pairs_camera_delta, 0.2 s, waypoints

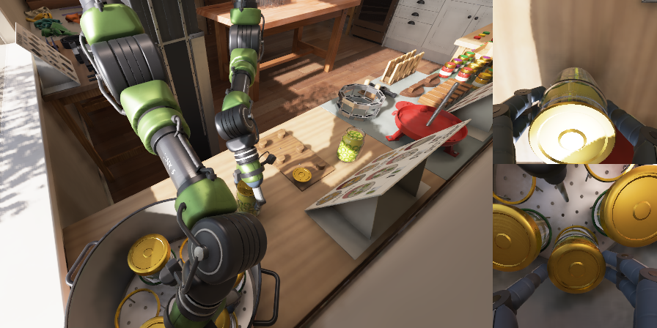R -69 286 410, 2 68 74, 72 -52 46, 64, tips 0 -40 144, 12 42 146, -12 42 146. L 10 95 674, 1 68 73, 50 63 -59, 70, tips 0 43 145, 12 -44 147, -12 -45 147. Base. Camera 641, -2 -68 -73

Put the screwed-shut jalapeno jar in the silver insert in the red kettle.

R: position x=+1 y=-1 z=+0 rotation rx=-0.3 ry=+0.0 rz=-0.2 grip=-15 thumb thumb_x=+0 thumb_y=+31 thumb_z=-8 index index_x=+0 index_y=-26 index_z=-4 middle middle_x=+0 middle_y=-28 middle_z=-5 | L: position x=-1 y=-2 z=-1 grip=-15 thumb thumb_x=+0 thumb_y=-32 thumb_z=-8 index index_x=+0 index_y=+26 index_z=-4 middle middle_x=+0 middle_y=+27 middle_z=-4 | base forward=+0 left=+0 turn_left=+0.0
